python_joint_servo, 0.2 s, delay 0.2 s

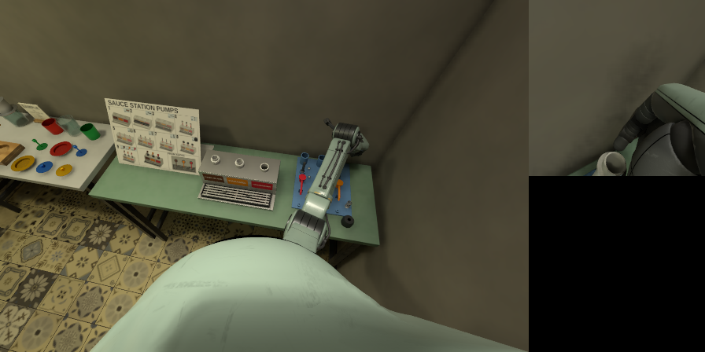R joints 35 33 75 -15 -71 42, 661 -440 118, 20 6 -98, 29 -96 0, 30, tips 19 22 148, 20 90 150, 8 52 90, -14 48 80. Torso joints 637. Base. Head -8 56. Camera 100 -10 845, 55 -8 -83, -14 -99 0
arm.servo_j([0.616, 0.576, 1.301, -0.257, -1.246, 0.735])
arm.gripper.move(0.030)
arm.move_thumb(0.019, 0.022, 0.148)
arm.move_index(0.020, 0.090, 0.150)
arm.move_middle(0.008, 0.052, 0.090)
arm.move_ring(-0.014, 0.048, 0.080)
torso.move(0.637)
base.move(0.000, 0.000, 0.000)
head.move(-0.141, 0.977)

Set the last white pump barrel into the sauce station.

arm.servo_j([0.617, 0.576, 1.299, -0.257, -1.245, 0.736])
arm.gripper.move(0.013)
arm.move_thumb(0.019, 0.035, 0.148)
arm.move_index(0.021, 0.077, 0.150)
arm.move_middle(0.008, 0.052, 0.089)
arm.move_ring(-0.014, 0.048, 0.079)
